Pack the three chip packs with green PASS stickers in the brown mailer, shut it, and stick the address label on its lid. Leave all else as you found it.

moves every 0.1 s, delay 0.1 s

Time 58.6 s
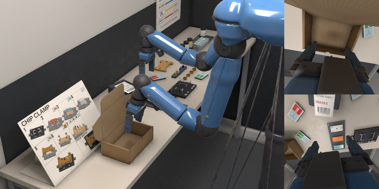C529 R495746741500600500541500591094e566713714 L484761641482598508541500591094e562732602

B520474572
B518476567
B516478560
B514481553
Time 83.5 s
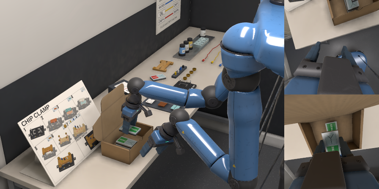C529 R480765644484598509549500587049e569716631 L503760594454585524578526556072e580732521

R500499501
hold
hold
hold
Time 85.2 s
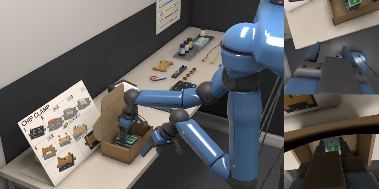C529 R476781648485598509548500588049e564713634 L503760594454585524578526556072e580732521

R500500500500500500523 L500500500500500500468
hold
R501499500
hold
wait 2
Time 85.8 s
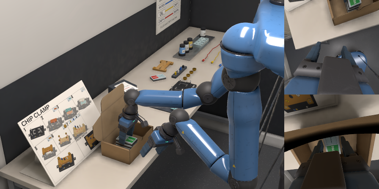C529 R476781648485598509548500588072e564713634 L503760594454585524578526556056e580732521

hold
hold
R501495500 L495497502500502500500
R502488499 L487493505500506500500
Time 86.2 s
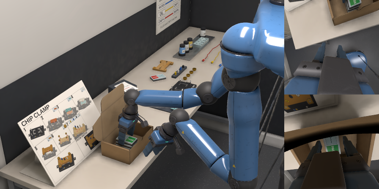C529 R476781648485598509548500588072e564713634 L503760594454585525579526556040e579732521

R504477499500499500500 L475488511499512499500
R507465500500497500500 L460482517499518498500
R512457506499490500500 L450476520500523498500
R516452515499481500500 L447474521500525499500
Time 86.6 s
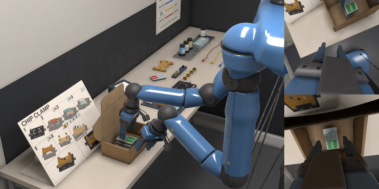C529 R479769648484598508544500590072e568716634 L490754599462586533589525538040e566733535

R519450524500475500500 L447474520500526499500
R521449529500470501500 L447473519500527498500
R521452532501467504500 L447474519500528498500
R517457533502466507500 L449478520500528498500
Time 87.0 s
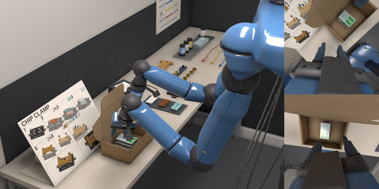C529 R487747659480598500506501600072e572717641 L466742608481587545598522499040e536725549

R510466534502467508500 L455485521500526497500
R503475535501468509500 L463494521500524496500
R496485536500468509500 L473501519500520496500
R489494536499467508500 L485505514500514497500
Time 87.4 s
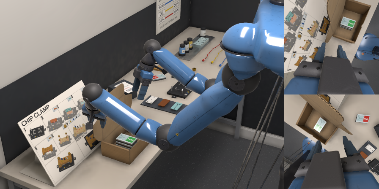C529 R490733674469595489457496590072e571714652 L447737616505587549591516462040e512707557

R487503534499466508500 L494505508499508498500
R488510530498467509500
R492513523498473509500
R496512515499481508500 L501500500500500501500
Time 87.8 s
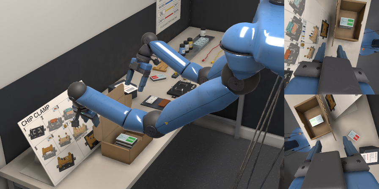C529 R484736688468590470420491560072e567705664 L444739619512587547587513453040e509703559

R498508507500489506500
R499503502
R500501500501499500500
hold
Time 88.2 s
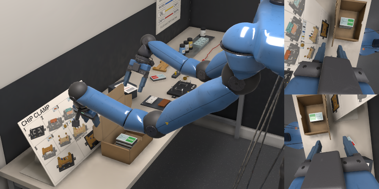C529 R483739691466587465413486548072e567704666 L444739619512588547587514452040e509703559

R500500500500500500500
hold
hold
hold
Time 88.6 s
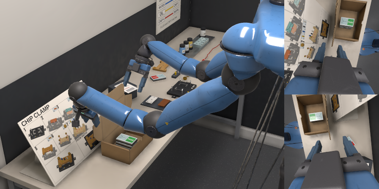C529 R483739691467587465413486547072e566703666 L444739619512588547587514452040e509703559

hold
R501499499 L501499500
hold
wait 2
R500504498499500498460 L501504502499500498490
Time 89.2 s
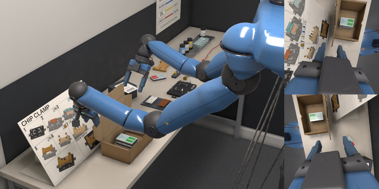C529 R483739691467587465413486547072e567704666 L444739619512588547587514452040e509703559

R498509495498500496460 L503509504498500496500
R495515492497500495460 L504515507497500494500
R494519490496500493500 L504519508496500493500
R495517492496500494500 L504516507496500494500
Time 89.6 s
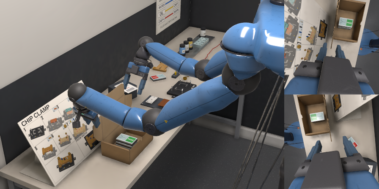C529 R482744688472588462412493548069e563700666 L446744622518588544588506452030e506699562

R497510495498500496468 L503510504498500496500
R499505497499500498500 L502504502499500498500
L502501500
R501499499
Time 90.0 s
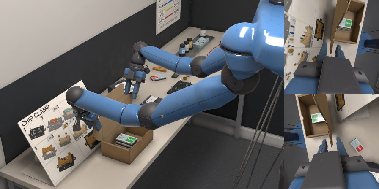C529 R481748686477588459412500548030e561698666 L446748623523588541588500452030e505697564

hold
hold
hold
hold
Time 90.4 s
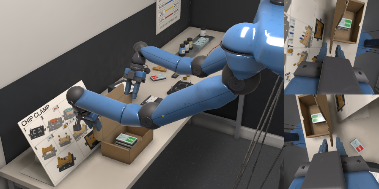C529 R481748686477588459412500548030e561698666 L447748623523588541588500452030e505697564

hold
R501499500500500500470 L500499500500500500470
hold
hold
